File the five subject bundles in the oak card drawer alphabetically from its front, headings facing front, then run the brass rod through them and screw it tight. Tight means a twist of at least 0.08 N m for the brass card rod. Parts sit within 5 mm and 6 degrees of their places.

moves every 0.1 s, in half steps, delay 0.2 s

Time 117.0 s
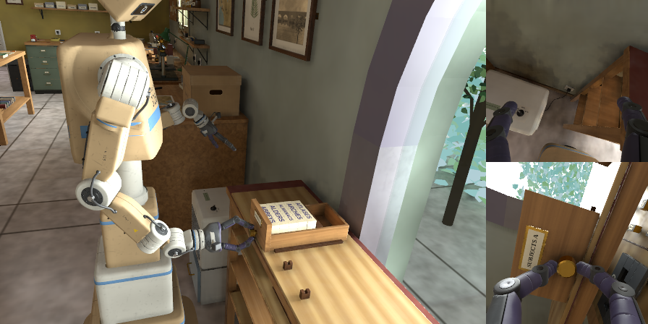C523 R514660479596500529507597476024t500479645i500519646e411613453 L486642615562577518555475420126t500574646i500426647e392617577

hold
R498496500496500498500
R498496500472500492500
R498498500446500483500
R500498498422500477500
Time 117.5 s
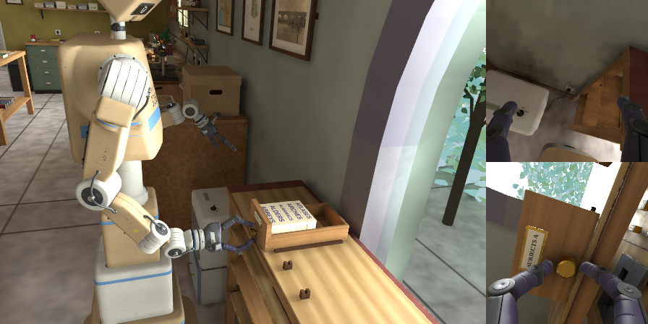C523 R514660479596500529509596472036t500474645i500526646e411613453 L486642615562577518555475420126t500574646i500426647e392617577

R498498498408500471500
R498498500402500469500
R498498500400500469500
R498498498400502469500t500500501
R498498498400502469500
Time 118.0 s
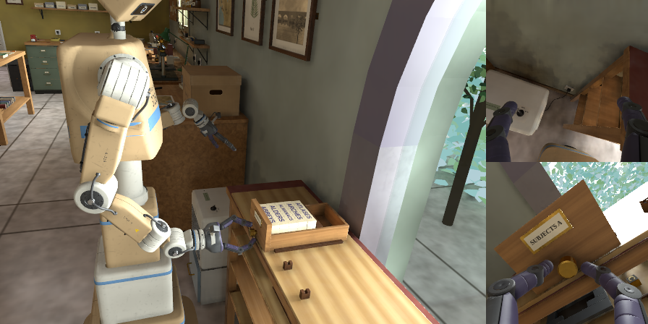C523 R514660479596500529526544414036t500474645i500526646e411613448 L486642615562577518555475420126t500574646i500426647e392617577

R498498500398500469500
R498498500398500469500
R498498500400500469500e514502472
R498496500400500469500
R498496498400500469500
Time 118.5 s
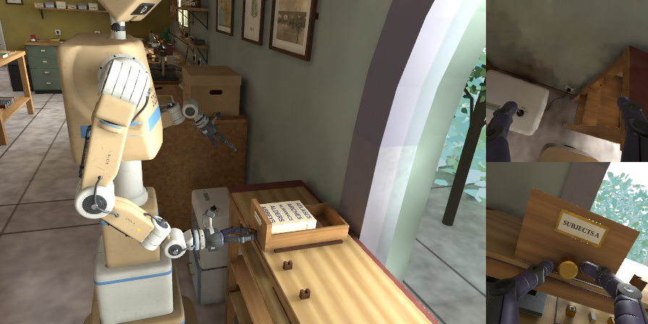C523 R514660479596499529525450417036t500474646i500526646e414613442 L486642615562577518555475420126t500574646i500426647e392617577

R498498500400500469500
R500498500398500469500
R500496500402500469500
R498498498400502469500
R498498498400502469500
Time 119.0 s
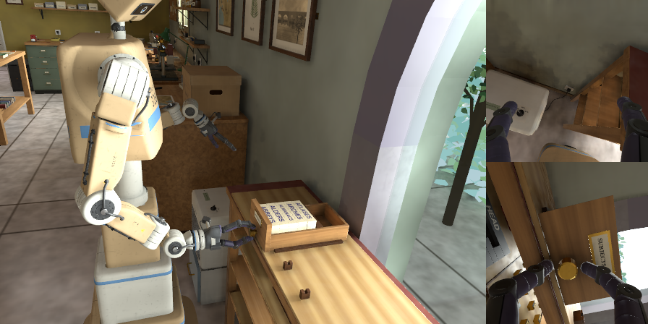C523 R514660479595500530502400493036t500474646i500526646e418614436 L486642615562577518555475420126t500574646i500426647e392617578

R498496500400500469500
R498498500398500469500
R498498500398500469500
R498498500400500469500
R498496500400500467500
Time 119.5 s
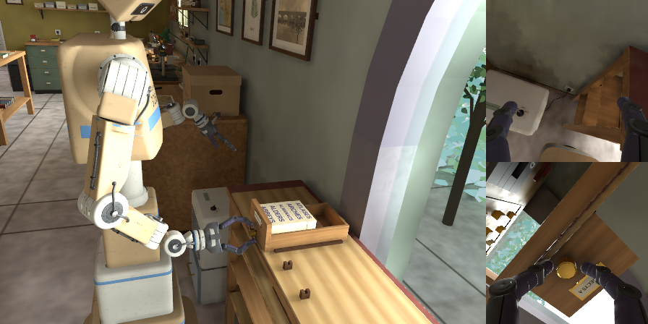C523 R514660479595500530477438575036t500474646i500526646e422614433 L486642615562577518555475420126t500574646i500426647e392617578

R498498500400500469500
R498498500402500469500
R498498500402500469500
R500496500400502467500
R500496500400502469500
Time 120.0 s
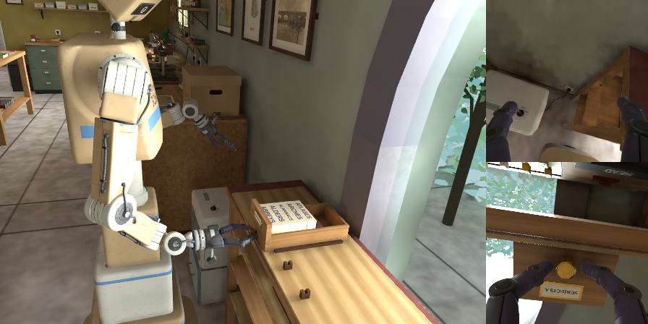C523 R514660479595500530471530591036t500474646i500526646e428615432 L486642615562577518555475420126t500574646i500426647e392617578

R498498500400500469500
R498498500398500469500
R498498500402500469500
R498498500402500469500
R498496500414500473500
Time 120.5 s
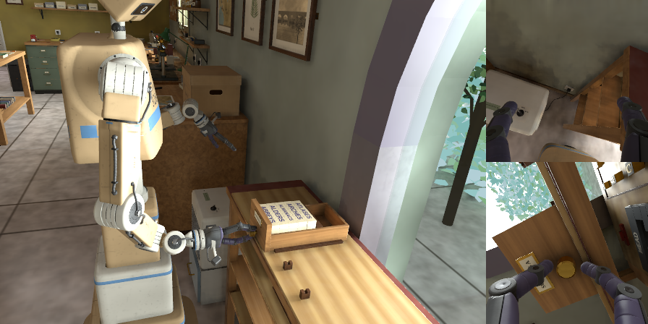C523 R514660479595501530491596528036t500474646i500526646e433615431 L486642615562577518555475420126t500574646i500426647e392617577

R498496500432500479500
R500498500462500487500
R498498500486500494500
hold
hold
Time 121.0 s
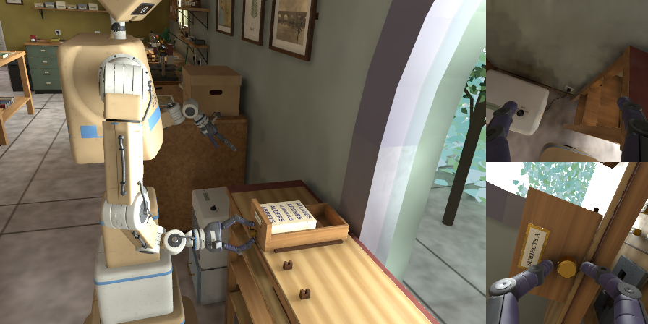C523 R514660479596500530509595469036t500474646i500526646e436615432 L486642615562577518555475420126t500574646i500426647e392617577

Rt500507500i500495501
Rt500512500i500489501
Rt500506499i500489500
Rt500506500i500494500
Rt500505498i500495498
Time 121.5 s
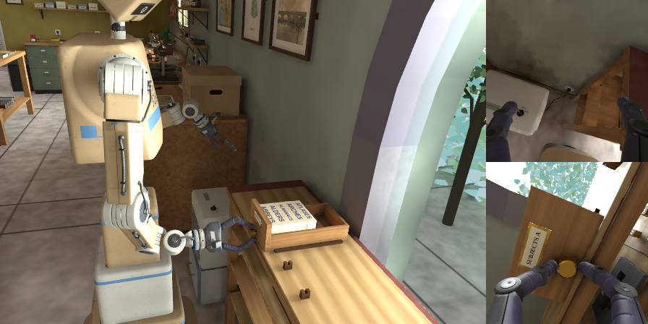C523 R514660479596500529510595469022t500481647i500519647e436615432 L486642615562577518555475420126t500574646i500426647e392617577

Rt500511496i500488495
R500498500504500502500t500516493i500480491
R500498498526500508500i500479491
R498498498554500517500t500516494i500478491
R498498498578500523500t500517493i500477490
R498498498592500529500
R498500500598500533500
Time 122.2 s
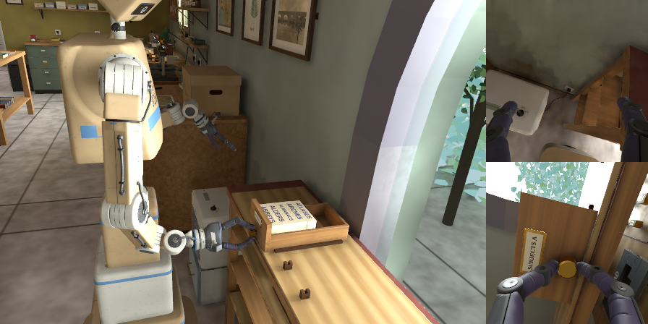C523 R514660479596500530501600495019t500483646i500518647e434615432 L486642615562577518555475420126t500574646i500426647e392617577

R498500500600500531500
R498500500602500531500e486500502
R498500500600500533500
R498500500598500533500
R498500500600500531500
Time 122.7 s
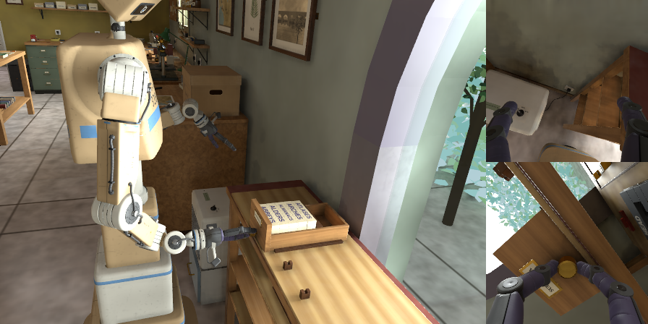C523 R514660479596500530477561576019t500483646i500518646e429615431 L486642615562577518555475420126t500574646i500426647e392617577

R496500502602500531500
R496500502600498533500
R496500502602498533500
R496500502600500531500
R496500504600500531500
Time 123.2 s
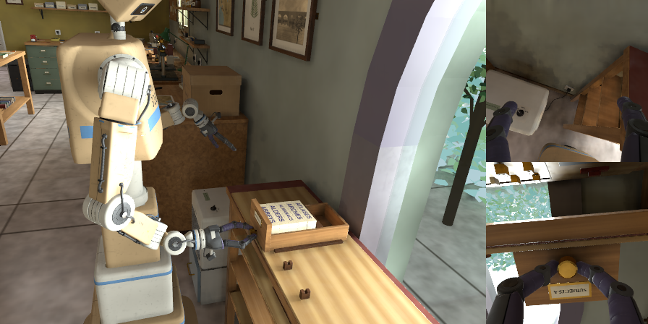C523 R514660478595500530472468591019t500483646i500518646e423614432 L486642615562577518555475420126t500574646i500426647e393617577

R496500504598498531500
R496498504600498531500
R496498504600500531500
R496498504602500531500
R496498504600498531500
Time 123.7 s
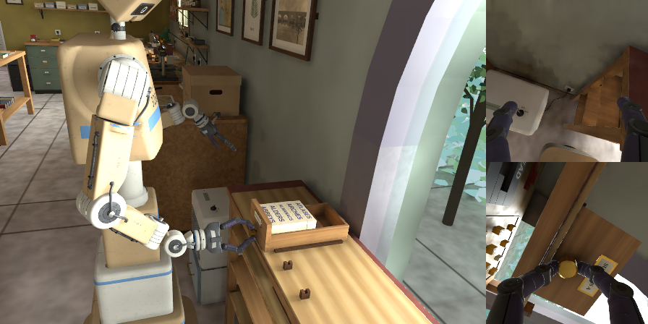C523 R514660478596500530492404527019t500483646i500518646e418614436 L486642615562577518555475420126t500574646i500426647e392617577

R496496504600498531500
R496496504600500531500
R498496502600500529500
R498496502600500529500
R496496502600500531500
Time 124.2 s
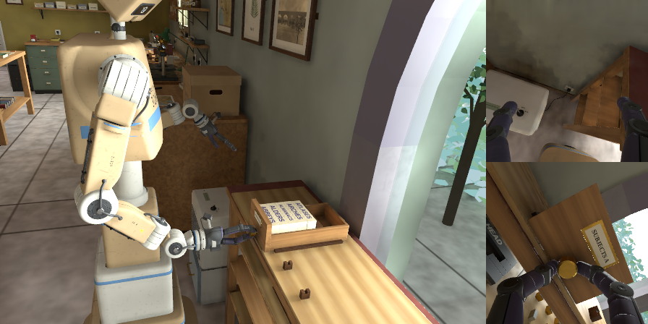C523 R514660479595500530519424438019t500483646i500518646e414613440 L486642615562577518555475420126t500574646i500426647e392617577

R498496502602500531500
R498496502602500531500e496498516
R498496500602500531500
R498496500602500531500
R498496500602500531500
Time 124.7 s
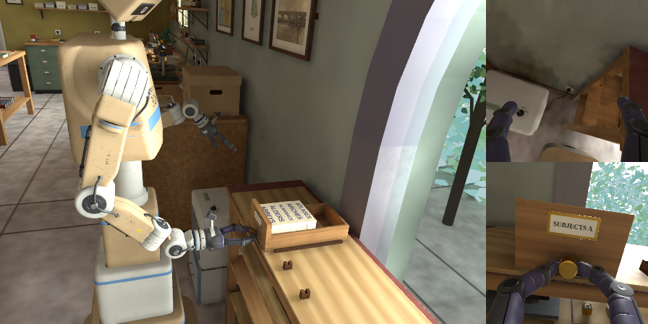C523 R514660479596500530529510405019t500483646i500518647e412613445 L486642615562577518555475420126t500574646i500426647e392616577

R498496500602500531500
R498498498596500529500
R498498498586500527500
R498498498566500521500
R498498498538500513500
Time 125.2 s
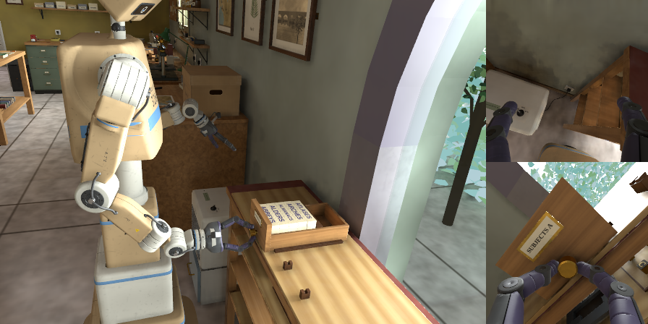C523 R514660479596500529515587453019t500483646i500518646e412613452 L486642615562577518555475420126t500574646i500426647e392616578

hold
hold
R498498496512502502500
R498498496520502506500
R500498496516500504500
